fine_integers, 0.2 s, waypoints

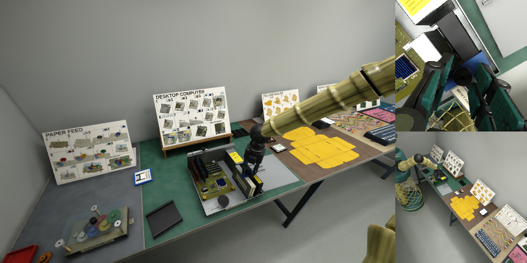R 577 -360 138, 0 0 -100, -66 -75 0, 33. Base. Head -10 35. Camera 137 -16 726, 81 -14 -57, -17 -98 0
57742,-36028,13808,29409,-11028,-78,3254,0,0,0,-1744,6122

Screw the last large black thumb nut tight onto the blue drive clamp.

57762,-36089,14166,29415,-11024,-82,3252,-4,0,-7,-1725,6115
